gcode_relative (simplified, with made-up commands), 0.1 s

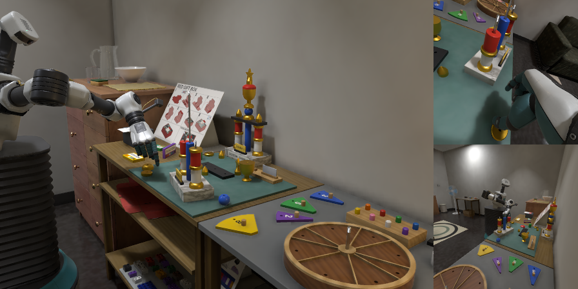R 459 -521 799, 24 -8 -97, -27 -96 1, 39, tips 15 9 125, 15 84 125, 7 44 74, -10 40 63, -22 39 59. Base. Camera -128 -1699 1210, 57 78 -27, 81 -59 0

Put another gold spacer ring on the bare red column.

G91 G1 X-3.6 Y11.6 Z-8.2 A0.2 B0.5 C1.0 S39.2
